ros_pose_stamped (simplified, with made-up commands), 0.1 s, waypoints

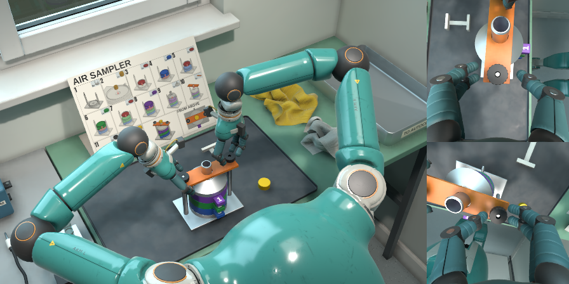R 426 -122 177, 0 0 -100, 34 -94 0, 34, tips 0 -26 145, 12 25 147, -12 25 147. L 430 19 155, 0 -51 -86, -100 2 -1, 66, tips 0 42 145, 12 -41 147, -12 -41 146. Base. Camera -433 431 1222, 62 -36 -70, -52 -85 -1
right_pose: {position: {x: 0.4256, y: -0.1222, z: 0.1768}, orientation: {x: 0.985, y: 0.171, z: 0.002, w: 0.002}}
right_gripper: {position: 0.0344}
right_thumb: {thumb_x: 0.0000, thumb_y: -0.0263, thumb_z: 0.1454}
right_index: {index_x: 0.0115, index_y: 0.0253, index_z: 0.1467}
right_middle: {middle_x: -0.0115, middle_y: 0.0252, middle_z: 0.1465}
left_pose: {position: {x: 0.4297, y: 0.0186, z: 0.1551}, orientation: {x: 0.676, y: -0.689, z: 0.186, w: 0.184}}
left_gripper: {position: 0.0659}
left_thumb: {thumb_x: 0.0000, thumb_y: 0.0420, thumb_z: 0.1453}
left_index: {index_x: 0.0115, index_y: -0.0410, index_z: 0.1468}
left_middle: {middle_x: -0.0115, middle_y: -0.0409, middle_z: 0.1464}
base: {forward: 0.0000, left: 0.0000, turn_left: 0.000}

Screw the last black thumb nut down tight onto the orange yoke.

right_pose: {position: {x: 0.4259, y: -0.1220, z: 0.1765}, orientation: {x: 0.861, y: 0.509, z: 0.002, w: 0.001}}
right_gripper: {position: 0.0339}
right_thumb: {thumb_x: 0.0000, thumb_y: -0.0260, thumb_z: 0.1454}
right_index: {index_x: 0.0115, index_y: 0.0256, index_z: 0.1466}
right_middle: {middle_x: -0.0115, middle_y: 0.0250, middle_z: 0.1465}
left_pose: {position: {x: 0.4311, y: 0.0181, z: 0.1551}, orientation: {x: 0.676, y: -0.689, z: 0.186, w: 0.184}}
left_gripper: {position: 0.0549}
left_thumb: {thumb_x: 0.0000, thumb_y: 0.0356, thumb_z: 0.1453}
left_index: {index_x: 0.0115, index_y: -0.0349, index_z: 0.1468}
left_middle: {middle_x: -0.0115, middle_y: -0.0346, middle_z: 0.1464}
base: {forward: -0.0001, left: -0.0001, turn_left: 0.000}
